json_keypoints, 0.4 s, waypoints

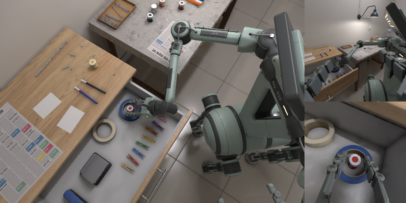R 646 -180 48, 65 -36 -66, -49 -87 0, 46. L 378 253 447, 8 -99 -7, -96 -10 25, 116. Camera 612 197 1065, -7 -36 -93, -98 19 0
{"right": {"points": [567.2, -136.0, 127.8, 661.7, -150.8, 48.2, 629.4, -208.4, 48.0]}, "left": {"points": [368.6, 371.9, 455.1, 312.7, 246.1, 463.6, 443.8, 259.0, 429.9]}}

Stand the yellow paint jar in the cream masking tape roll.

{"right": {"points": [531.8, -123.5, 205.3, 626.5, -136.9, 125.7, 595.4, -195.2, 125.9]}}
